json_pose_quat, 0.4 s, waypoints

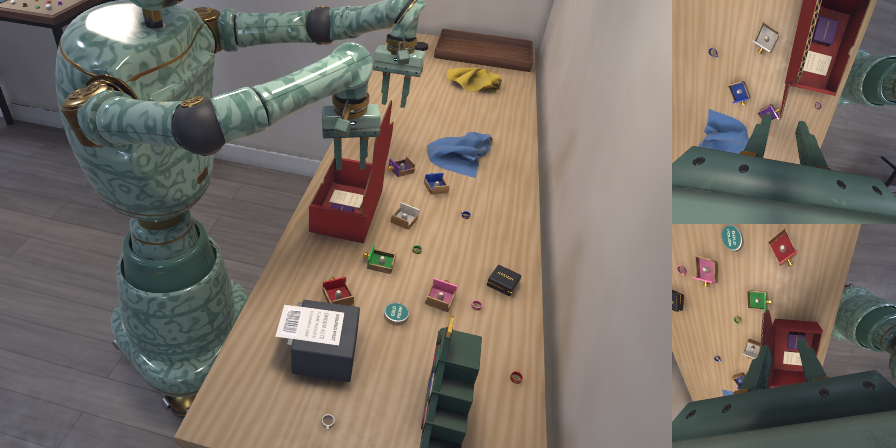R 574 -133 235, 5 3 -100, -95 -30 -6, 37. L 610 152 244, 1 -8 -100, -100 1 -1, 35. Base. Camera 765 -1054 854, -17 75 -64, 96 26 4
{"right": {"position": [0.574, -0.133, 0.235], "rotation": [0.029, -0.805, 0.593, -0.012], "gripper": 0.037}, "left": {"position": [0.610, 0.152, 0.244], "rotation": [0.025, 0.704, -0.710, 0.030], "gripper": 0.035}, "base": [0.000, 0.000, 0.000]}

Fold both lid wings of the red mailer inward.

{"right": {"position": [0.612, -0.148, 0.236], "rotation": [0.017, -0.712, 0.702, 0.013]}, "left": {"position": [0.611, 0.153, 0.244], "rotation": [0.026, 0.704, -0.710, 0.030]}, "base": [0.000, 0.000, -0.001]}
